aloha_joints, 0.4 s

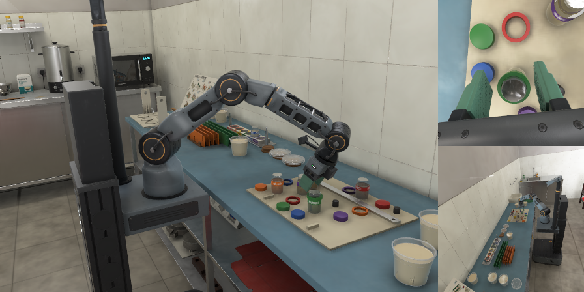R joints 39 47 74 14 83 27, 465 -273 906, -15 44 -89, 95 33 1, 54. Torso joints 467. Base. Camera -267 -1172 1390, 40 87 -30, 90 -43 -4
[0.689, 0.823, 1.297, 0.251, 1.441, 0.463, 0.58, 0.467, 0.000, 0.000, 0.000]

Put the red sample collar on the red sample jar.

[0.681, 0.701, 1.531, 0.382, 1.254, 0.679, 0.71, 0.466, 0.000, 0.000, 0.000]
